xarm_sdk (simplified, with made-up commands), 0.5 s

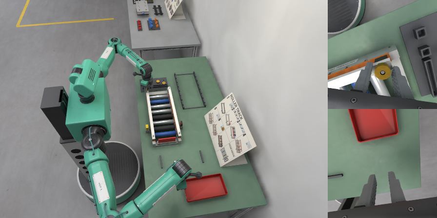R 489 -479 192, 0 0 -100, -2 -100 0, 22. L 421 316 104, 0 0 -100, 55 83 0, 36. Base. Camera 312 -827 1350, 13 59 -80, 98 -18 3
right.set_servo_cartesian([488.9, -478.6, 192.0, -179.9, 0.0, -1.3])
right.set_gripper_position(173)
left.set_servo_cartesian([420.6, 315.8, 104.1, -179.9, -0.2, 146.6])
left.set_gripper_position(277)
base.move(0.0, 0.0, 0.0)

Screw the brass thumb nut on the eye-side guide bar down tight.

right.set_servo_cartesian([489.1, -478.4, 191.9, -179.8, 0.1, -1.3])
left.set_servo_cartesian([420.5, 315.9, 105.7, -180.2, 0.0, 209.8])
